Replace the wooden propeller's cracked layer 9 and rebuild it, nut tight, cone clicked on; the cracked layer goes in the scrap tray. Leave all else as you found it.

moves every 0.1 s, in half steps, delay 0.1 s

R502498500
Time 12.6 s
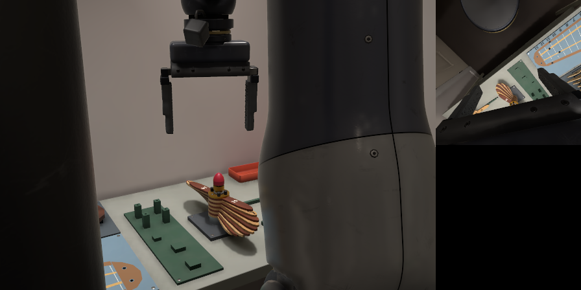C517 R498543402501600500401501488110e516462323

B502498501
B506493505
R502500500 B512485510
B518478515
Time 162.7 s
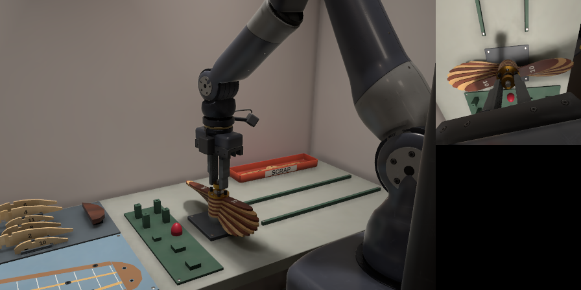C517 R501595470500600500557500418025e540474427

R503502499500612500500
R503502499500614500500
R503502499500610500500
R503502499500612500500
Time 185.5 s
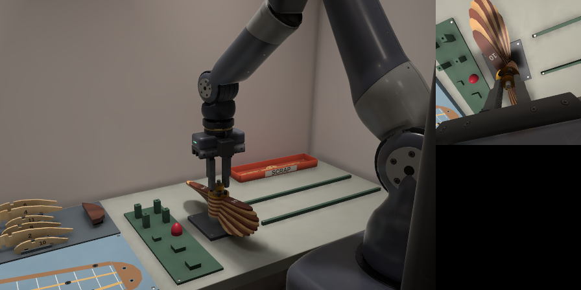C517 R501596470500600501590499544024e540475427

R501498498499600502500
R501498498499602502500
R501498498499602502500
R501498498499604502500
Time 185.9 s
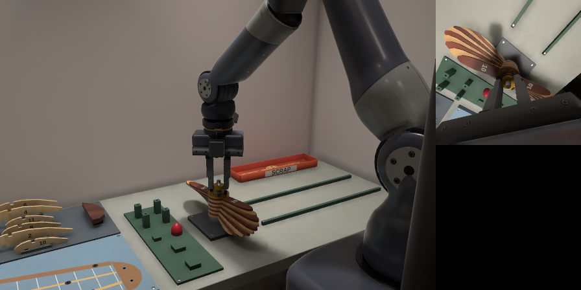C517 R501596470501600501598499480024e540475428

R501498498499602502500
R503498499501600503500
R503498499502600501500
R503498499500598500500
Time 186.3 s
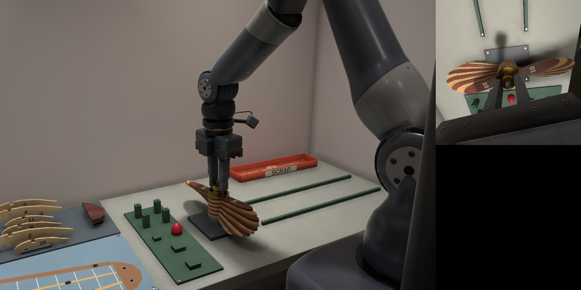C517 R501596470500600500557500418024e540475428

R503498499500594500500
R503498499500584500500
R501498498500578500500
R501498498500578500500
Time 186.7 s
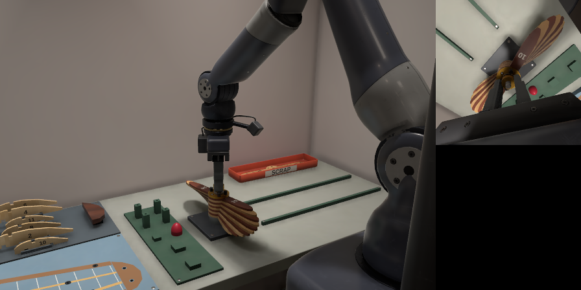C517 R501596470500600500492500400024e540475428

R503498499500576500500
R503498499500576500500
R503498499500578500500
R501498498500578500500
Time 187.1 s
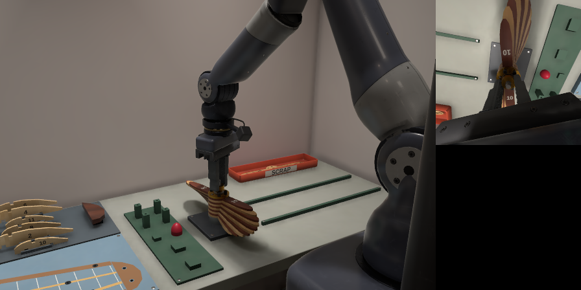C517 R501596471500600500439500421024e540475428

R501498498500578500500
R501498498500576500500
R501498498500578500500
R501498498500578500500
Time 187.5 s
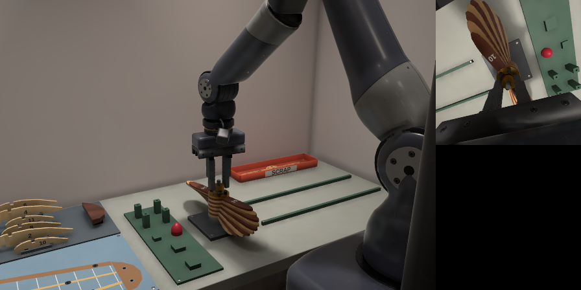C517 R501596471500600500406500467024e540475428

R501498498500578500500
R501498498500578500500
R501498498500578500500
R501498498500576500500
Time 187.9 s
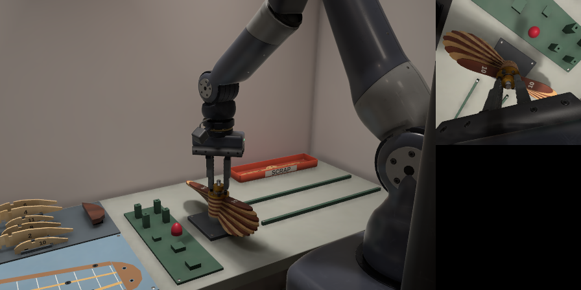C517 R501596471500600500403500525024e540475428

R501498498500578500500
R501498498500578500500
R501498498500578500500
R501498498500578500500
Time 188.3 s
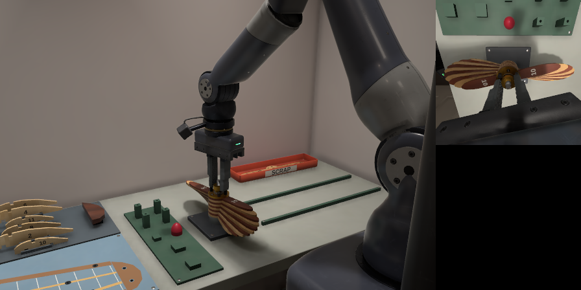C517 R501596471500600500428500569024e540475428

R501498498500576500500
R501498498500576500500
R501498498500576500500
R501498498500578500500
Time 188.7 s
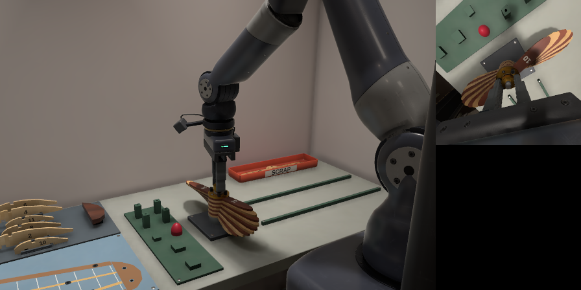C517 R501596470500600500484500599024e540475428

R501498498500580500500
R501498498500570500500
R501498498500546500500
hold
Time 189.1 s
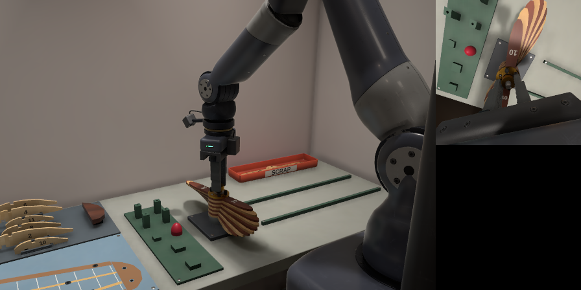C517 R501596470500600500540500592024e540475428

hold
hold
R501498498500498500510
hold
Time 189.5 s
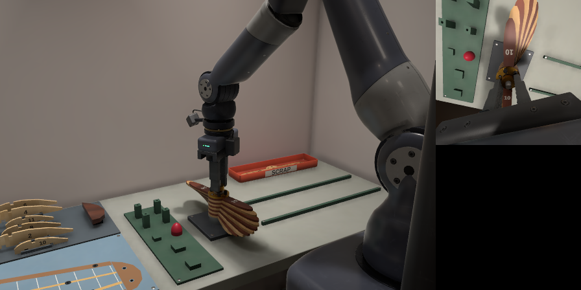C517 R501596470500600500546500589024e540475428

hold
R502498501
R502498501500476500500
R502498501500432500500
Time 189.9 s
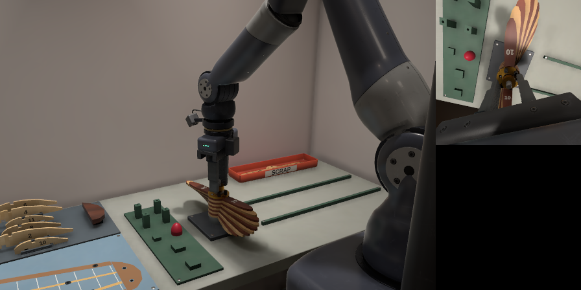C517 R501596470500600500544500590034e540475428

R503498499500402500500
R503500499500392500500
R502500501500392500500
R502498501500392500500
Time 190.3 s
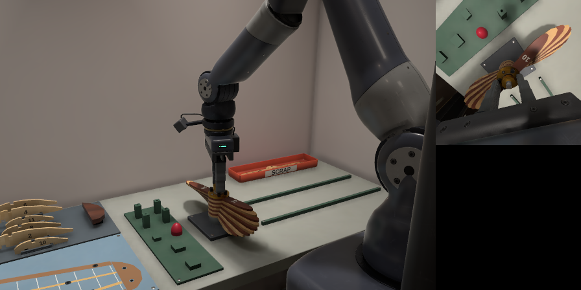C517 R501596470500600500475500597034e540475428

R501498498500392500500
R501498498500392500500
R502500501500392500500
R502500501500390500500
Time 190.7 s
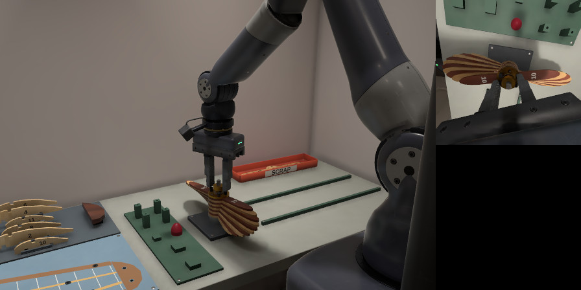C517 R501596470500600501413500548034e540475427

R503498499500390500500
R503498499500392500500
R502498501500390500500
R502500501500390500500
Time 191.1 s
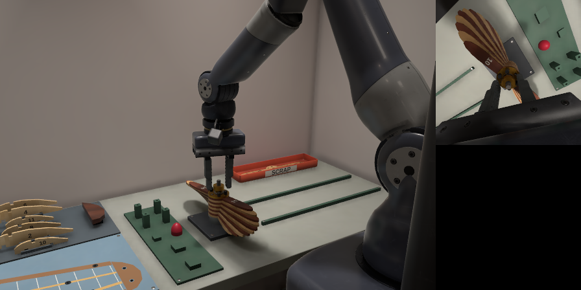C517 R501596470500600501405500469034e540475427

R503500499500392500500
R503500499500392500500
R500498500500392500500
R500498500500390500500
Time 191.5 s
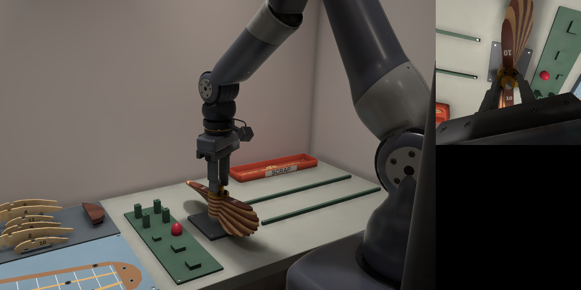C517 R501596470500600501457501410034e540475428

R503498499500416500500
R503498499500458500500
R503498499500488500500
hold
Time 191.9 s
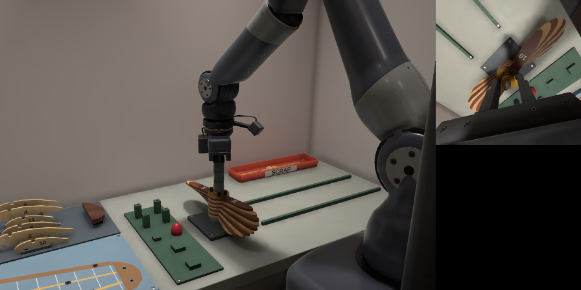C517 R501596470500600500504500400034e540475428

R502500501500500500483
hold
hold
hold
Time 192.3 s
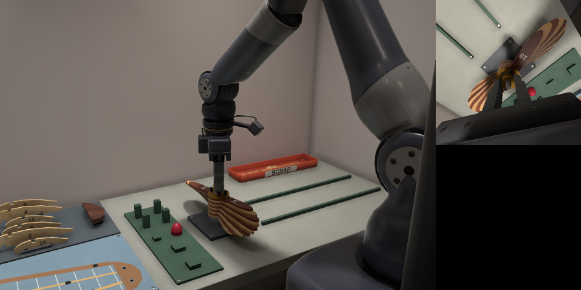C517 R501596470500600500505500400025e540475428

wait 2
R501498498500532500490
R503498499500562500500
R503498499500576500500
R503498499500574500500
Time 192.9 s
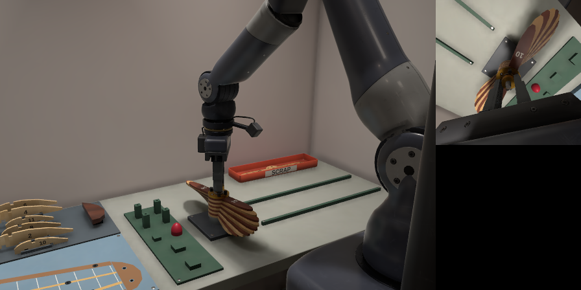C517 R501596470500600500482500402024e540475428

R503498499500576500500
R501498498500576500500
R501498498500574500500
R501498498500574500500
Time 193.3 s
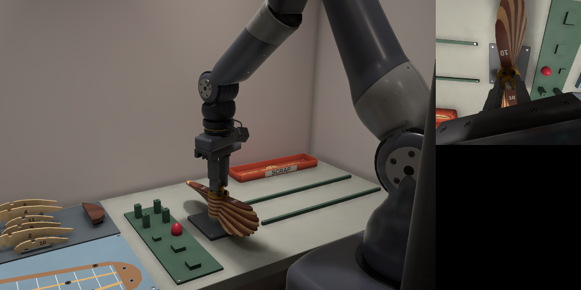C517 R501596470500600500432500427024e540475428

R501498498500576500500
R501498498500576500500
R501498498500576500500
R501498498500576500500
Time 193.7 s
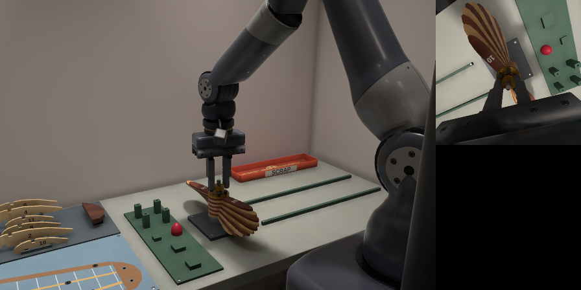C517 R501596471500600500403500474024e540475428

R501498498500576500500
R501498498500576500500
R502498501500576500500
R502498501500576500500
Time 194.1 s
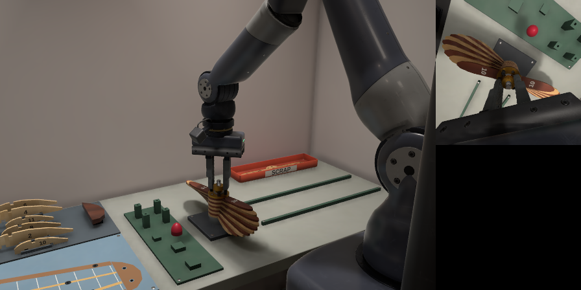C517 R501596470500600500405500530023e540475428

R503498499500488500500
hold
hold
hold
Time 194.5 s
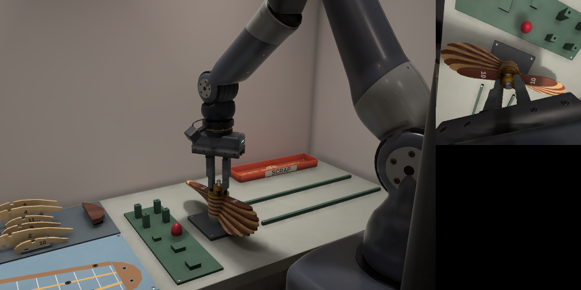C517 R501596470500600500407500536023e540475428

hold
R503500499500510500500
R502500501499518502500
R502500501499518502500
hold
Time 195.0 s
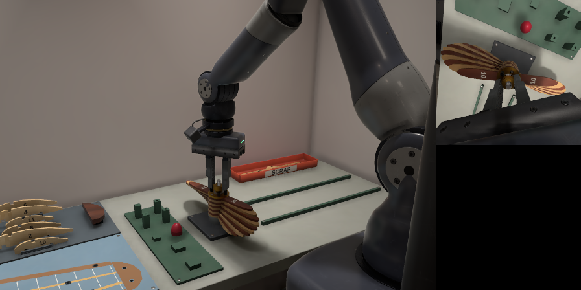C517 R501596470500600500408500540023e540475428

hold
R503500499500506500514
hold
hold
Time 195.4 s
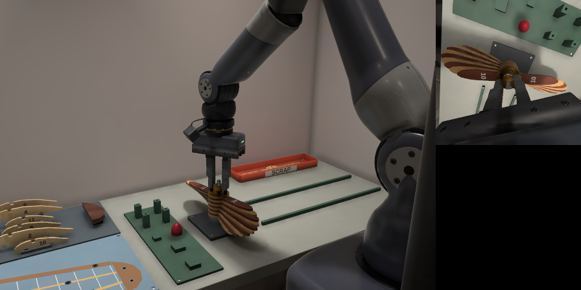C517 R501596470500600500410500543025e540475428

R500498500
hold
hold
hold
R503476499
